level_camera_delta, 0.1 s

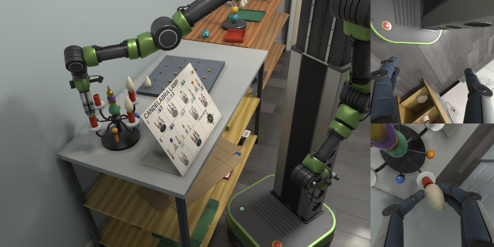R -449 797 1129, 8 97 -25, 33 -26 -91, 25, tips 0 -22 144, 12 20 146, -12 21 147. L 498 1145 941, 33 92 21, 78 -39 49, 126, tips 0 75 145, 12 -74 147, -12 -74 147. Base. Camera 1810, -5 62 78, 100 7 0

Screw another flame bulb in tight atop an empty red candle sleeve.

R500500501500501499499t500499500i500501500m500501500 L500500500500500500500 B500500500
